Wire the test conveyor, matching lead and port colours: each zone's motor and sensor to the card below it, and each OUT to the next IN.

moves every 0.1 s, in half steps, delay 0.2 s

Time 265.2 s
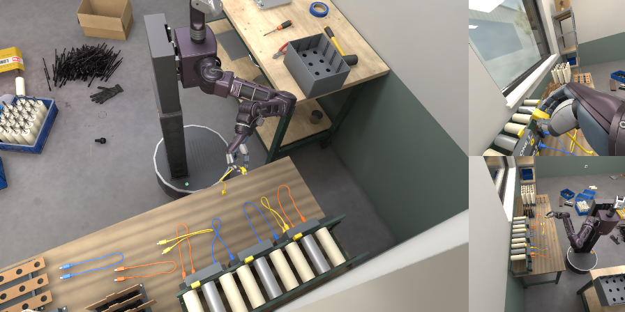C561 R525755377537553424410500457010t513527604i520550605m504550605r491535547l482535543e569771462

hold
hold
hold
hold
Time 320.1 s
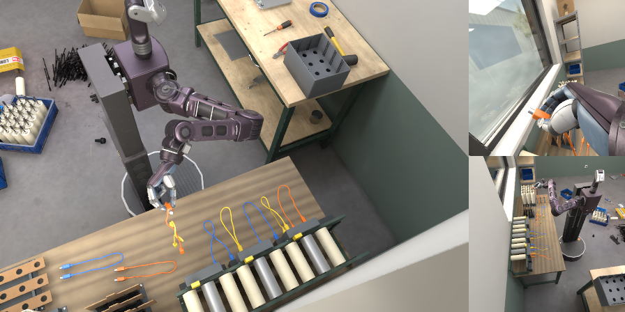C561 R472718328537553424410500457010t512528604i520550605m505550605r491536547l482535543e527727403

R495500522e505488516
R492500531e507472530
R490502539e509468537
R489502547e508468540
R488502551
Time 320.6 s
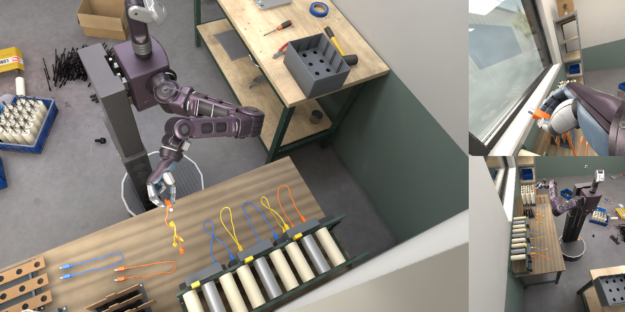C561 R471718331537553424410500456010t512528604i520550605m505550605r491536547l482535543e528724406

R486502548
R488502542t502513496i499495499m499491496r500501499
R491502533e503490518
R494510525t502514496e503486524
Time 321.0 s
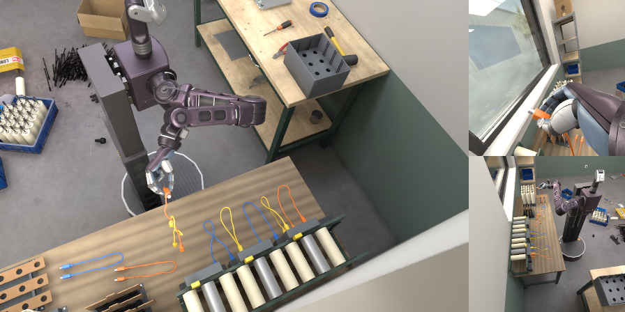C561 R469719341537553424410500456010t512528604i520550605m505550605r491536547l482535543e529720413

R495562515i499494498m500492496e509504524
R498584506t501515495i499493498
R499556502t501517494i499492497m500491495
R499518502t502519493m500490495
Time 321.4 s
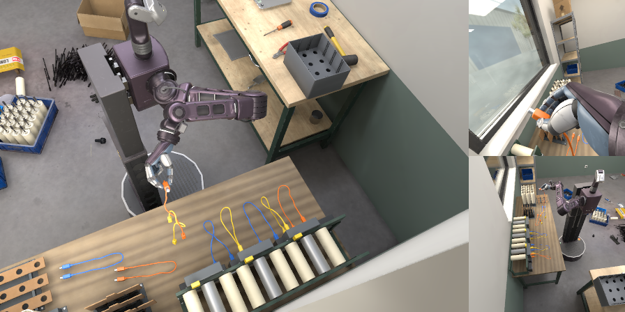C561 R468724345537553424410500456010t513528605i519551605m505550605r491536547l482536543e531719417

Rt501517494m499491495
Rt501514495i500495498m499492496
hold
hold
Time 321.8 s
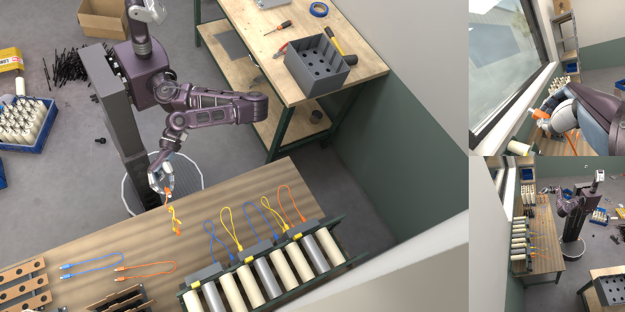C561 R468731345537553424410500456010t512528605i519550605m506550605r491536547l482536543e532721418

hold
hold
hold
hold
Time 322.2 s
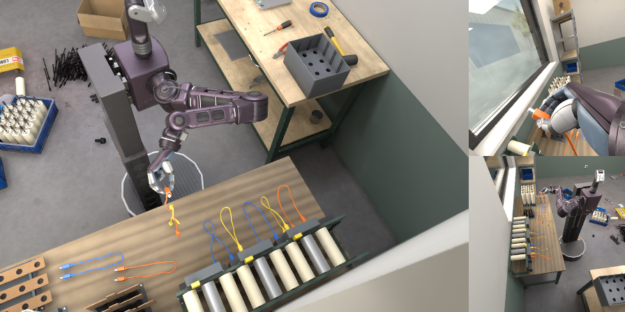C561 R468731345537553424410500456010t512527604i520550605m505550605r491536547l482536543e532721418

hold
hold
hold
hold
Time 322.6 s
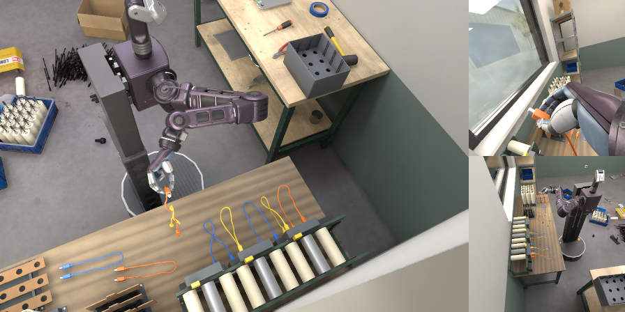C561 R468731345537553424410500456010t512527604i520550605m505550605r491536547l482536543e532721418

hold
hold
hold
hold
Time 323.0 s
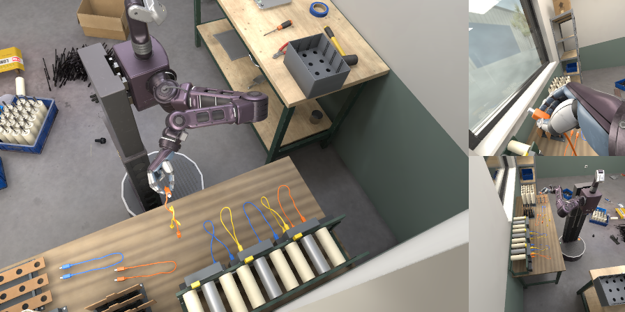C561 R468731345537553424410500456010t512527604i520550605m505550605r491536547l482536543e532721418

hold
hold
hold
hold
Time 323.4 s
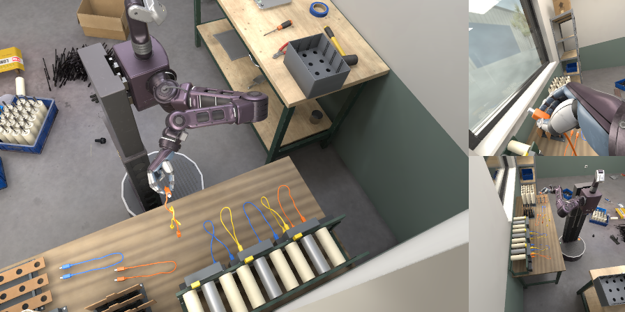C561 R468731345537553424410500456010t512527604i520550605m505550605r491536547l482536543e532721418

hold
hold
R509482486
R516452471
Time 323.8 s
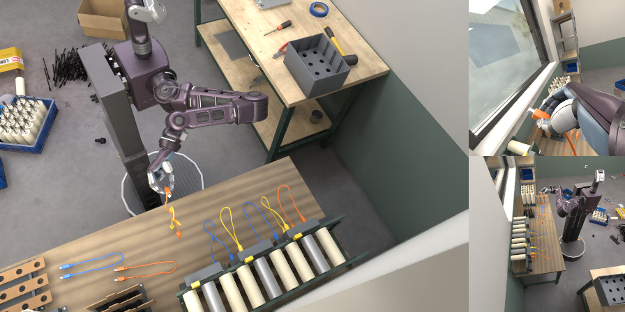C561 R468731345537553424410500456010t512527604i520550605m505550605r491536547l482536543e532721418

R514374475
R505330491t501517494i498493498e471428493
R496450505t501519493m500491495e493484496
R496594505t501521492i498491497m500490495e519550500
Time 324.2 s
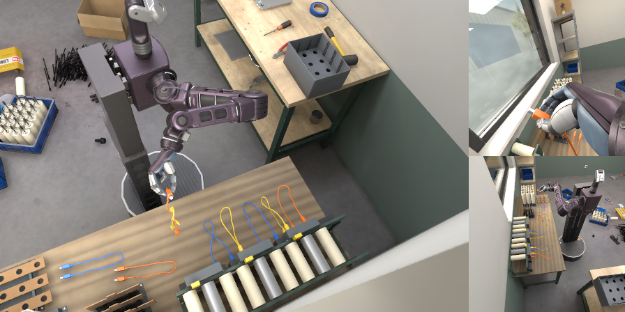C561 R471720341537553424410500456010t512527604i520550605m505550605r491536547l482536543e530717418

R502534501498500499500i499491497e508520501
R502406501e480456496
R494466506t502520492e494484498
R491596510e518548502
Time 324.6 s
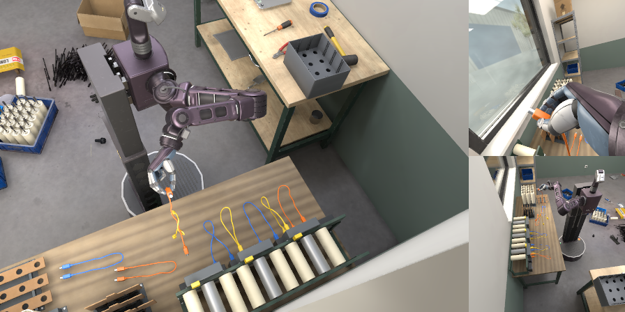C561 R471718340537553424410500456010t511528604i519550605m506550605r491536547l482536543e530717417

R499534504
R504404501
R499464504
R492594506
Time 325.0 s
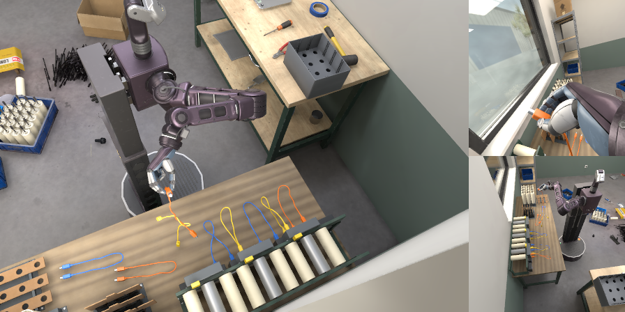C561 R470719341537553424410500456010t511528604i519550605m506550605r491536547l482536543e530717417

R497532503e508522496
R501402503
R498464506
R494610506
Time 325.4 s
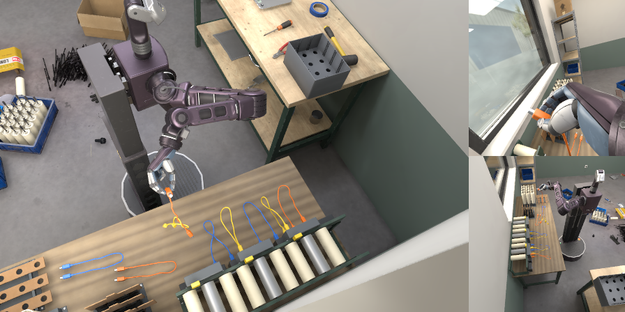C561 R471714340537553424410500456010t511528604i519550605m506550605r491536547l482536543e528713417

R497620503
R501542503
R499492504t503520493
Rt503514495i499495498m499492496
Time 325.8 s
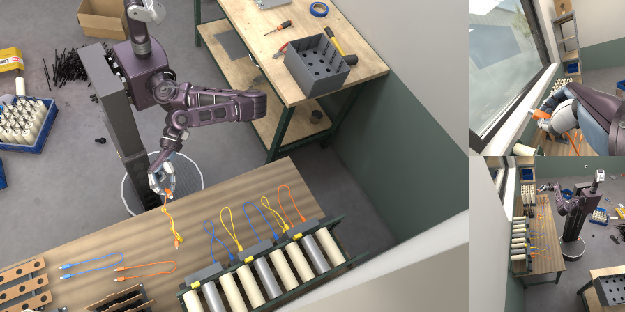C561 R470725341537553423410500456010t511528604i519550605m506550605r491536547l482536543e531719418

hold
hold
hold
hold
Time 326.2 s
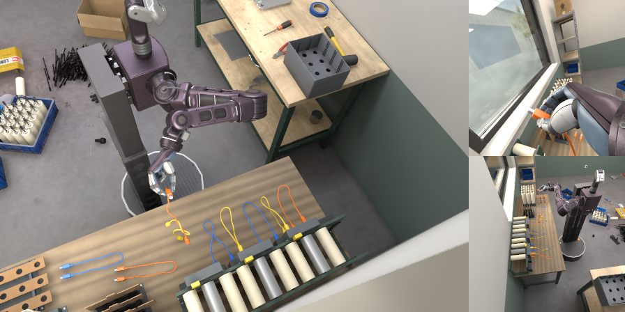C561 R470724341537553424410500456010t513528604i519551605m506550605r491536547l482536543e531719418

hold
hold
hold
hold
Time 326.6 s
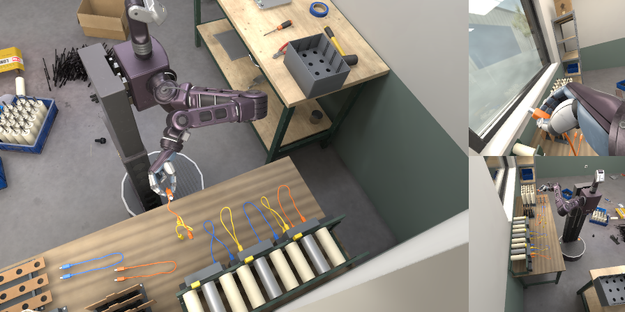C561 R470724341537553424410500456010t513528604i519551605m506550605r491536547l482536543e531719418

hold
Rt500514495
hold
hold
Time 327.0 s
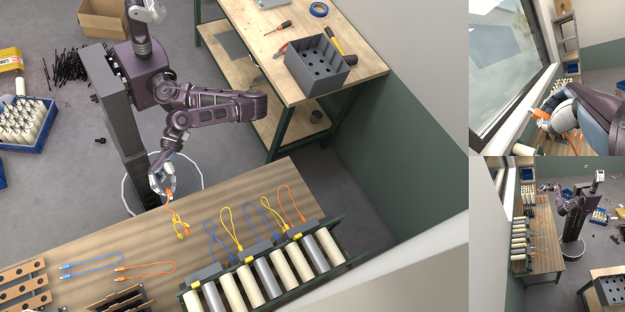C561 R470724341537553424410500456010t513528604i519551605m506550605r491536547l482536543e531719418

hold
hold
hold
hold
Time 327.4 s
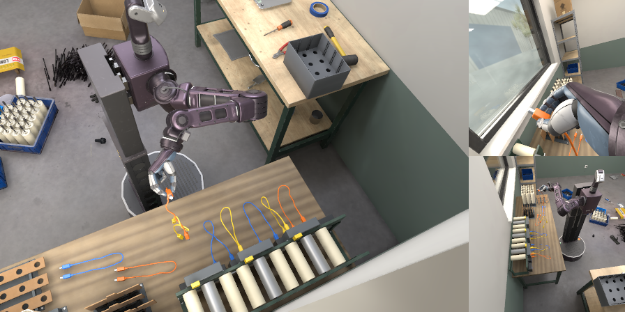C561 R470724341537553424410500456010t512528604i519551605m506550605r491536547l482536543e531719418

hold
hold
hold
hold
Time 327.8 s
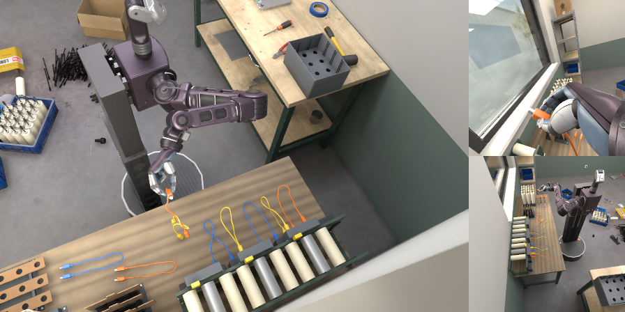C561 R470724341537553424410500456010t512528604i519551605m506550605r491536547l482536543e531719418

hold
hold
hold
hold
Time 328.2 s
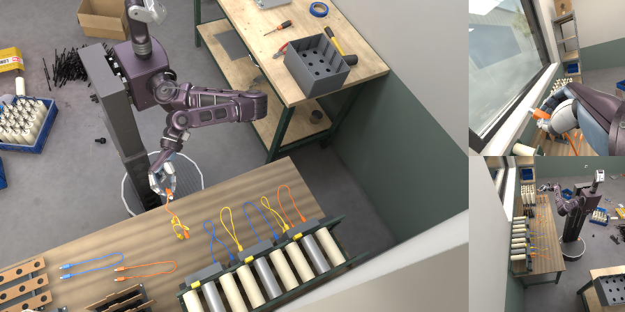C561 R470724341537553424410500456010t512528604i519551605m506550605r491536547l482536543e531719418

R501446498
R504392495
R501362496e474444489
R497382501t501516494i500493498m499491496
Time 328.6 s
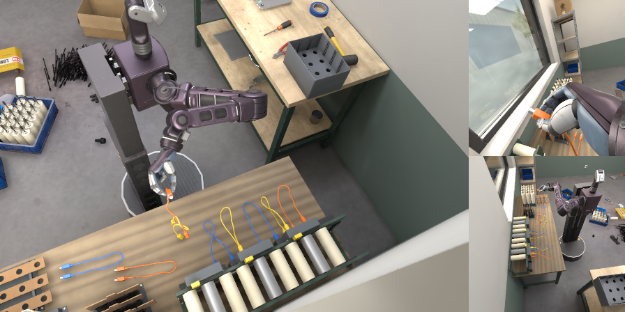C561 R471717340537553424410500456010t512528604i519551605m506550605r491536547l482536543e529714417

R497470501t502518494
R499552502t502520492i499492497m499490495
R503518503
R501448503m499489495
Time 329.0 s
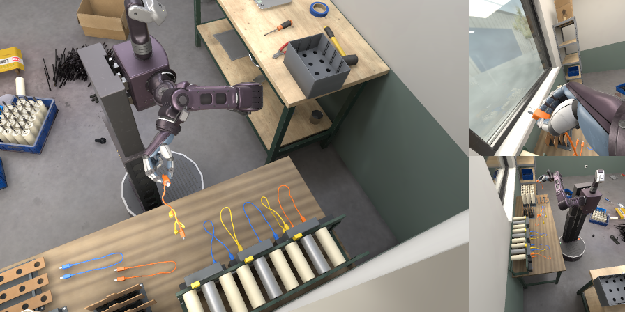C561 R470701340537553424410501456010t512528604i520551605m506550605r491536547l482536543e526708416

R496480505
R494550504
R499518502
R504448501
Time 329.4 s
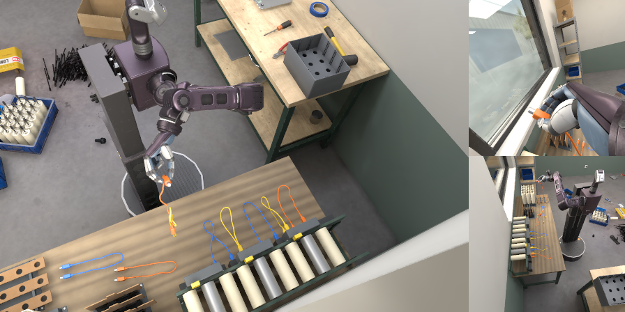C561 R470703340537553424410500456010t512528604i520551605m505551605r491536547l482536543e527710417

R499480504e498496493
R494550506
R497518503
R502448501
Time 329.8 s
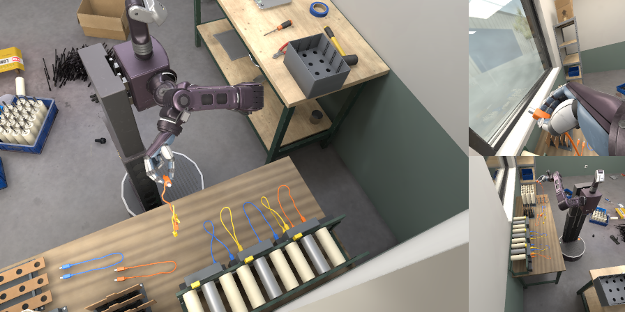C561 R471701340537553424410500456010t512528604i520551605m505551605r491536547l482536543e526708416

R499480504
R496550505
R499518504
R502448501e485468508
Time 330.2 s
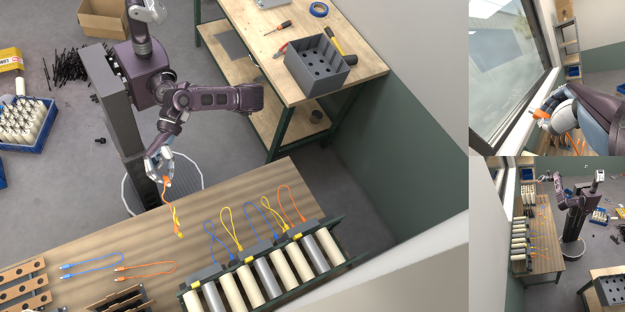C561 R470703340537553424410500456010t512528604i520551605m505551605r491536547l482536543e527711416

R499482504t502516494i499493498m500490495e492474518
R494556506t502518494i499492498m500489495
R499564504t502519493i499491497
R502526501
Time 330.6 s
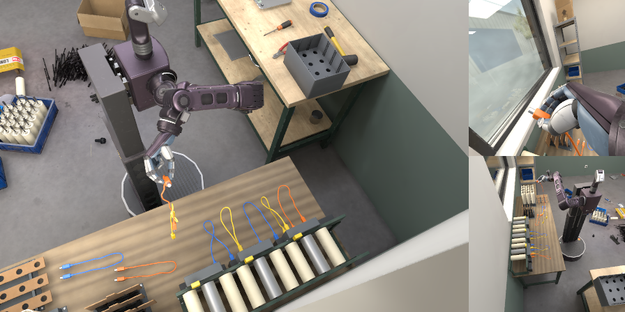C561 R471701340537553424410500456010t512528604i520551605m505551605r491536547l482536543e526707418

hold
Rt501514495i499495498m498492496
hold
hold
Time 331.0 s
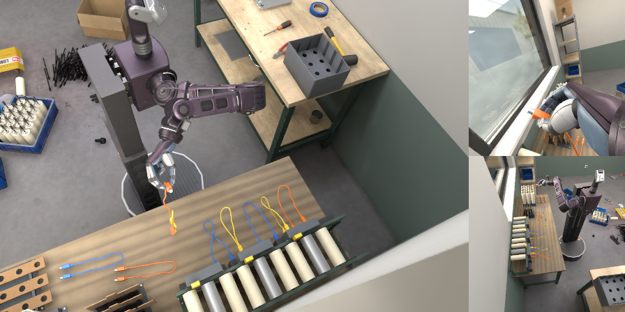C561 R471709340537553424410500456010t512528604i520550605m506550605r491536547l482536543e528710419

hold
hold
hold
hold
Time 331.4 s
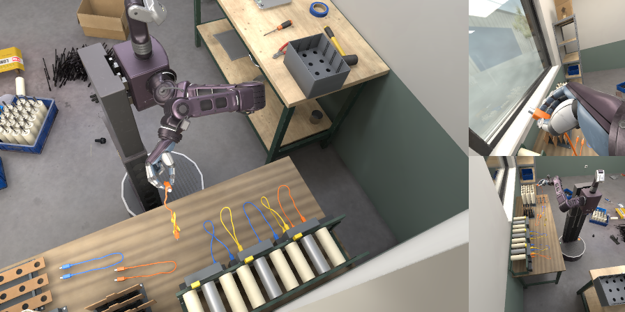C561 R471709340537553424410500456010t512528604i520551605m505550605r491536547l482536543e528710419

hold
hold
hold
hold
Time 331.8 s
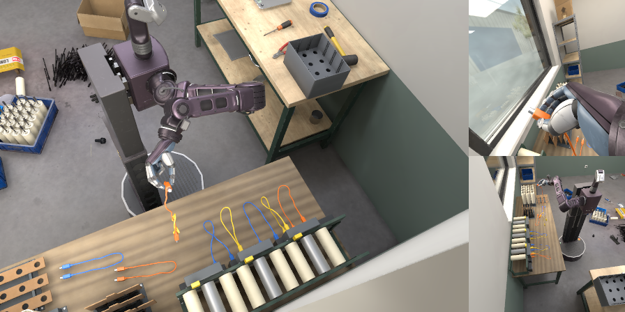C561 R470709340537553424410500456010t512528604i520551605m505550605r491536547l482536543e528710419

hold
hold
hold
hold
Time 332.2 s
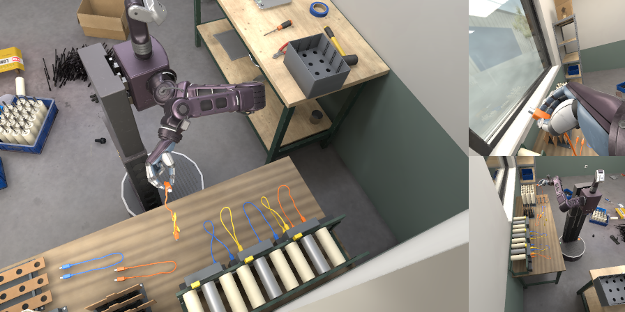C561 R471709340537553424410500456010t512528604i520551605m505550605r491536547l482536543e528710419

hold
B504501498
B512502495
B524503490
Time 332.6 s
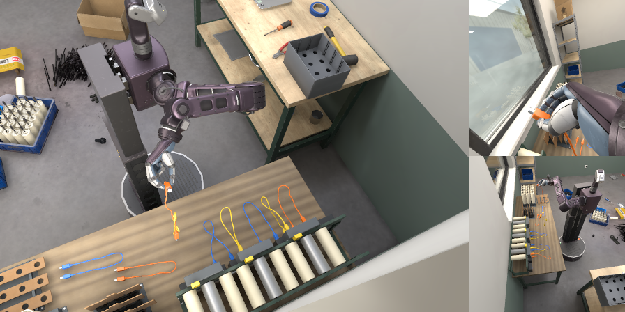C561 R471709340537553424410500456010t512528604i520551605m505550605r491536547l482536543e528710419

B535505484
B545507480
B554508476
Rt502516495i498493498m500491496 B561508473
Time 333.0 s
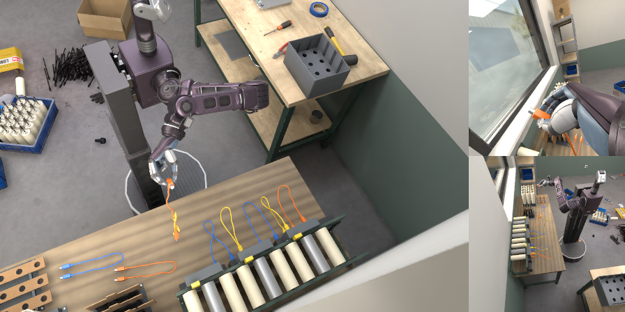C561 R473709343535553423409501459010t512528604i520551605m505550605r491536547l482536543e533710422

Rt503518494i498492498m500490495 B566509470
Rt503520493i498491497m500489495 B569509469
B570509469
B569509470
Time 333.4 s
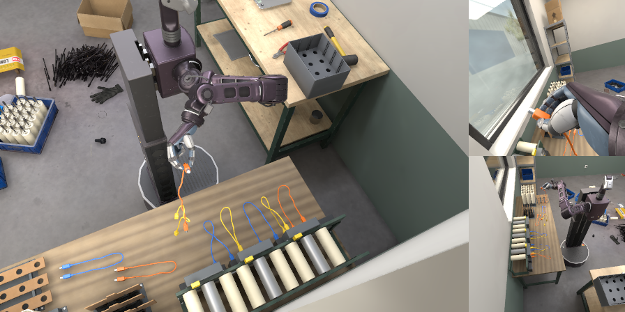C561 R485709357528553420406500467010t512528604i519551605m505550605r491536547l482536543e553710430

R501498503 B565509471
B561509472
B553508476
B545506480
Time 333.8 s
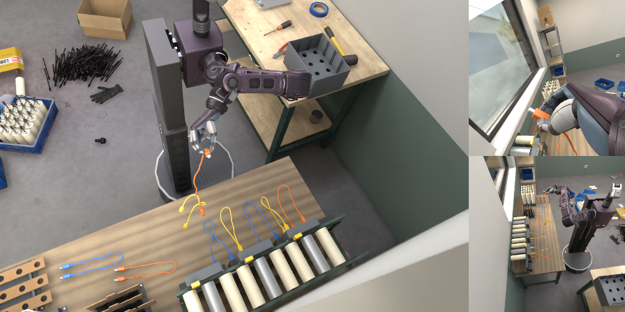C561 R497709368522553418403500474010t512528604i519550605m505550605r491536547l482536543e568710435

B535505485
B524504489
B512502494
hold
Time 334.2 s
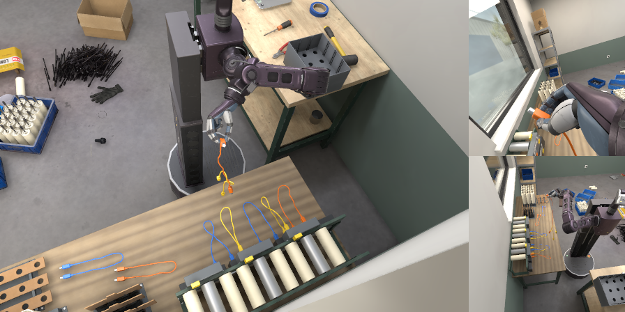C561 R507709377517553417402500480010t512528604i519550605m505550605r491536547l482536543e581710439

hold
hold
hold
hold
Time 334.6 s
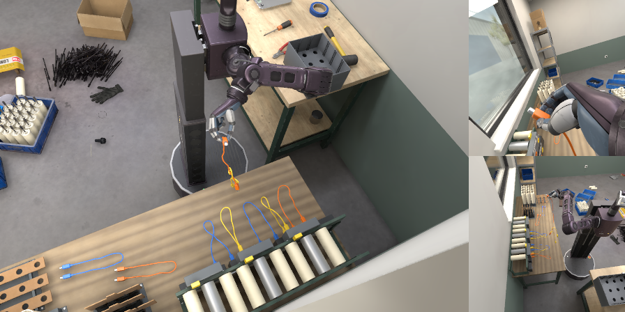C561 R507709377516553417402500481010t512528604i519550605m505550605r491536547l482536543e583710439

hold
hold
hold
R508500507
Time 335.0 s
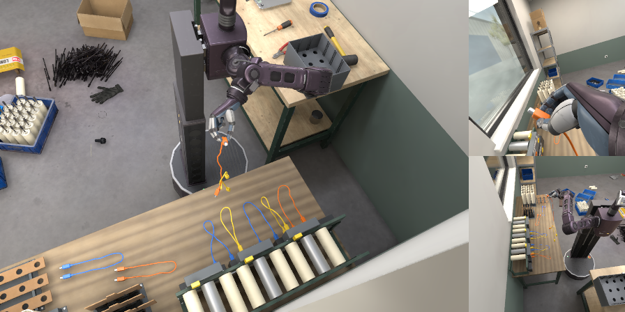C561 R508709377516553417402500481010t512528604i519550605m505550605r491536547l482536543e583710439

R519498513502500501500
R529498520
R537498523504498501500
R548498528504498501500t501520492
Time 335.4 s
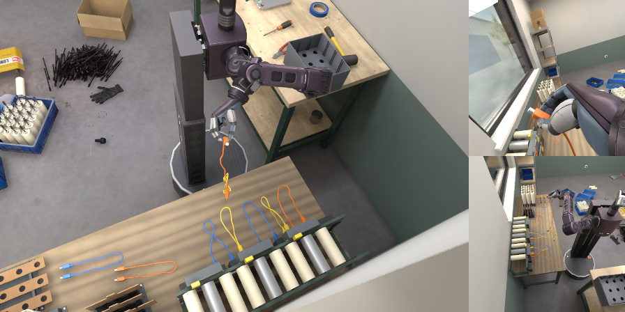C561 R509709378516553417402500481010t512528604i519550605m505550605r491536547l482536543e584711441

R557498533506498502500
R567498539506498500500
R579498542506496500500
R590498548508496501500e535540574
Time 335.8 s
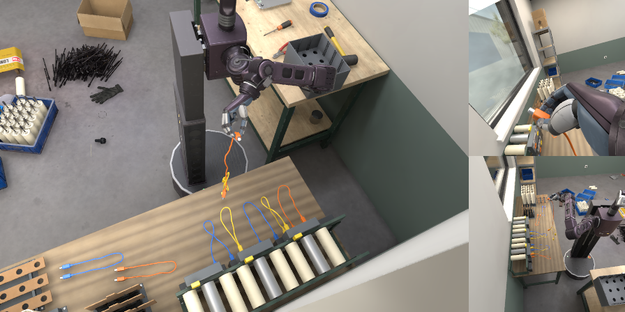C561 R520709384517556419402500480010t511528604i519550605m505550605r491536547l482536543e592717451

R598498553510496503500e530536594
R609498559510496503500e524532613
R614498562510496503500e515532614
R619500566510496501500e506534603
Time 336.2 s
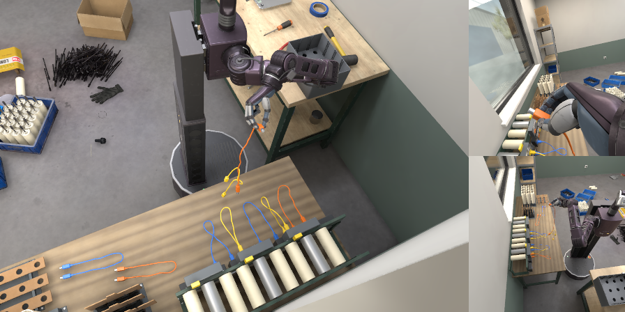C561 R537709392518560422402500478010t511528604i519550605m505550605r491536547l482536543e597723463

R614506562510496501500e501536589
R595528550510496501500e496534578
R574550539508496501500e492538569
R552560527506498500500e494546544
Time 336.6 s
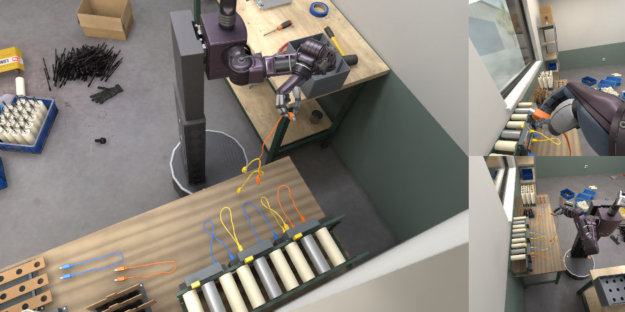C561 R561710405518565426403500476010t511528604i519550605m505550605r491536547l482536543e599731485

R538560519506498502500e500560519
R531562514506498502500e499566502
R526570511506498500500e497572503
R506588502506498500500e492576498
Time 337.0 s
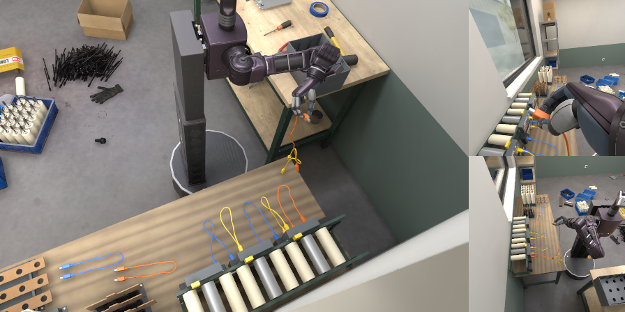C561 R575723411518569430403499474010t511528604i519550605m505550605r491536547l482536543e598744495

R484604491506498502500e488586498
R470594484e486574491
R468574483e487556494
R469560486e487550487
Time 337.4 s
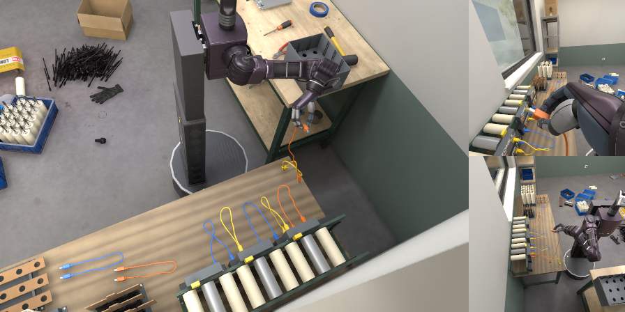C561 R576739411519571432404500473010t511528604i519550605m505550605r491536547l482536543e597757495

R471558486e485552482
R470556484503500499500t503517494i500493498m499490495e487538487
R465558478508502501500t503515495i500494498m499491496e496514492
R450562467523504506500t503517494m499490495e517470480
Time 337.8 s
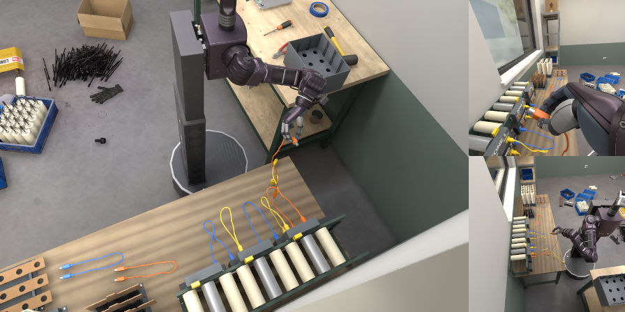C561 R570753407519572433404500473010t511528604i519550605m505550605r491536547l482536543e594769493

R432564457537508510500t502519493i499492497e534428454
R424554448548508514500t502520492m500489494e538408416
R421546445553510513500e530404388
R415554443545508510500e512430378
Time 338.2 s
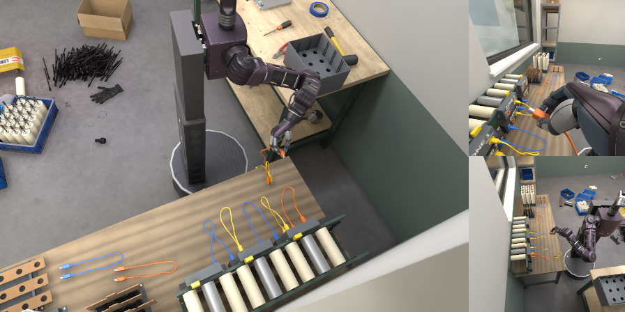C561 R558768400513584447403500476010t512528604i520551605m505550605r491536547l482536543e598760483

R410570441534506507500e494470376
R407580442520502504500e481506384
R409586443e473526396
R412588446
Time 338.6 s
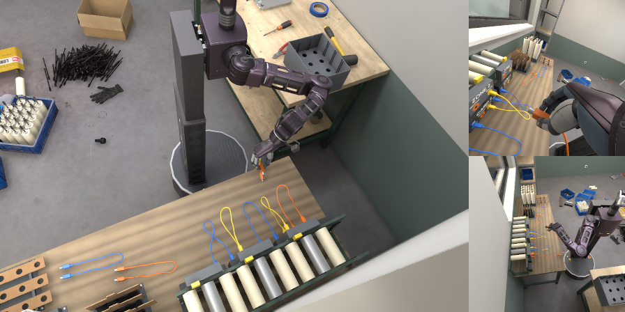C561 R543779390506596471402500481010t513528604i520550605m506550605r491536547l482536543e599751465

R417594450
R443604467492498499500
R479614487484494497500
R528612511478492497500e498574552
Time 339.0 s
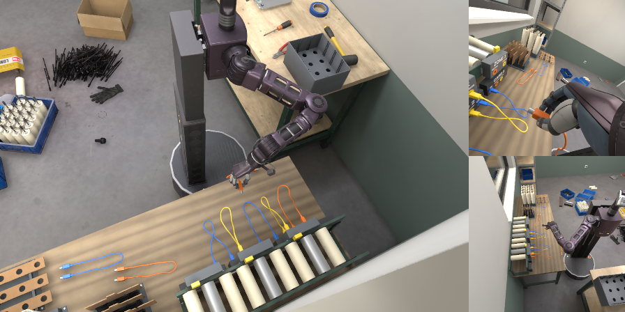C561 R526798379505597475402500481010t513528604i520551605m506550605r491536547l482536543e592757445

R564606523476490496500e506574584
R571604502480488496500e496566564
R558604464489486496500t501517494i498493498m499491496
R541604427494484498500t501515495i499494498m499492496
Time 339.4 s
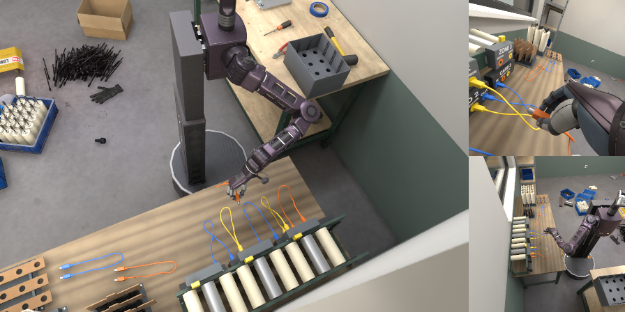C561 R529821378509593463403500476010t513528604i520551605m506550605r491536547l482536543e591771452

R528598408498484499500t501517494i499493498m499491496
R523584404499486497500t502519493i499491497m499490495e434556438
R520570414499488497500t502520492m499489495e423568452
R511542447e442550471
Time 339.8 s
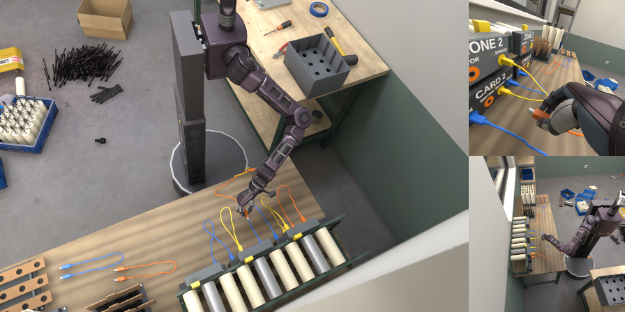C561 R538842366514590460406499466010t512528604i520551605m505550605r491536547l482536543e584781448

R502514482
R499498497t501517494i498493498m500491496
Rt501514495i499494498m500492496
hold
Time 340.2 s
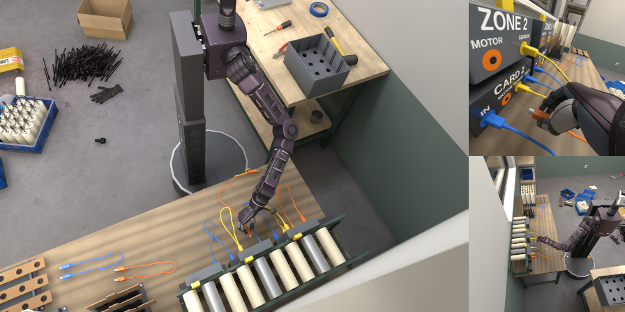C561 R541852354517590460408500461010t512528604i520551605m505550605r491536547l482536543e574790442

Ri499494498
hold
R497498501
hold
